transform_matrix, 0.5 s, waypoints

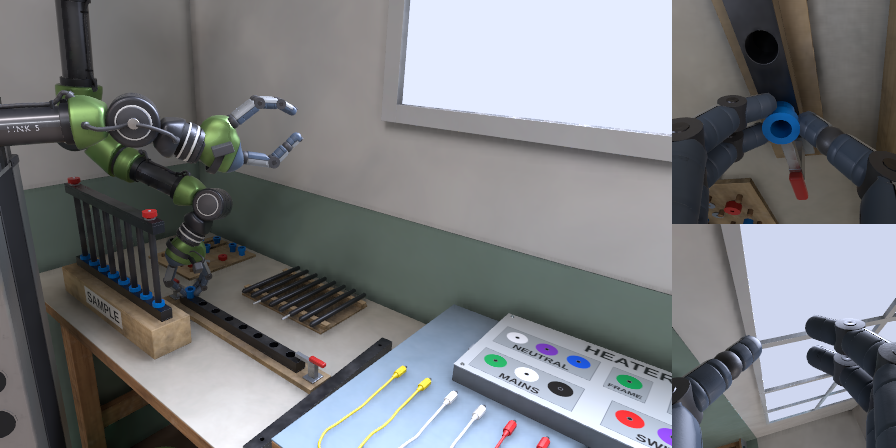R 404 -221 502, 97 0 25, -25 0 97, 30, tips 0 -24 146, 12 23 147, -12 23 147. L 247 113 58, 3 21 -98, -98 -17 -7, 14, tips 0 17 145, 12 -14 145, -12 -16 146. Base. Camera 191 -1000 619, 34 88 -34, 94 -35 3
right matrix: 0.003 -0.254 0.967 0.404 1.000 0.000 -0.003 -0.221 0.000 0.967 0.254 0.502; gripper: 0.030; thumb: 0.000 -0.024 0.146; index: 0.012 0.023 0.147; middle: -0.012 0.023 0.147
left matrix: 0.181 -0.983 0.032 0.247 -0.963 -0.171 0.207 0.113 -0.198 -0.069 -0.978 0.058; gripper: 0.014; thumb: 0.000 0.017 0.145; index: 0.012 -0.014 0.145; middle: -0.012 -0.016 0.146
base: 0.000 0.000 0.000

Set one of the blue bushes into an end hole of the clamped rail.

right matrix: 0.005 -0.248 0.969 0.403 1.000 0.003 -0.004 -0.221 -0.002 0.969 0.248 0.502
left matrix: 0.184 -0.982 0.053 0.247 -0.976 -0.176 0.130 0.113 -0.118 -0.075 -0.990 0.054; gripper: 0.000; thumb: 0.000 -0.004 0.136; index: 0.012 0.002 0.139; middle: -0.012 0.003 0.138
